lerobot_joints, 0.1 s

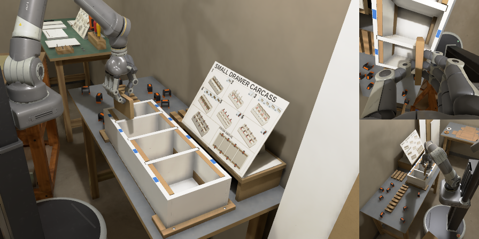R joints -43 32 -102 130 18 73 85, 336 -245 252, 4 0 -100, -100 9 -4, 13, tips 0 -20 175, 30 17 178, 0 17 178, -30 17 178. Torso joints 763. Base. Camera -378 -1221 835, 64 58 -50, 69 -72 5
{"j1.pos": -43.1, "j2.pos": 31.7, "j3.pos": -101.5, "j4.pos": 129.7, "j5.pos": 17.9, "j6.pos": 73.1, "j7.pos": 84.7, "grip.pos": 9, "thumb_x.pos": 0.0, "thumb_y.pos": -19.5, "thumb_z.pos": 175.3, "index_x.pos": 30.3, "index_y.pos": 16.9, "index_z.pos": 178.1, "middle_x.pos": 0.0, "middle_y.pos": 16.9, "middle_z.pos": 178.1, "ring_x.pos": -30.3, "ring_y.pos": 17.2, "ring_z.pos": 177.8, "t1.pos": 762.8, "forward.pos": 0.0, "left.pos": 0.0, "turn_left.pos": 0.0}

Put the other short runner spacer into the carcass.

{"j1.pos": -33.1, "j2.pos": 31.3, "j3.pos": -98.4, "j4.pos": 128.6, "j5.pos": 18.2, "j6.pos": 71.8, "j7.pos": 85.3, "grip.pos": 0, "thumb_x.pos": 0.0, "thumb_y.pos": -9.1, "thumb_z.pos": 171.2, "index_x.pos": 30.3, "index_y.pos": 10.0, "index_z.pos": 175.8, "middle_x.pos": 0.0, "middle_y.pos": 10.4, "middle_z.pos": 176.1, "ring_x.pos": -30.3, "ring_y.pos": 12.0, "ring_z.pos": 176.1, "t1.pos": 762.9, "forward.pos": -0.1, "left.pos": 0.0, "turn_left.pos": 0.0}
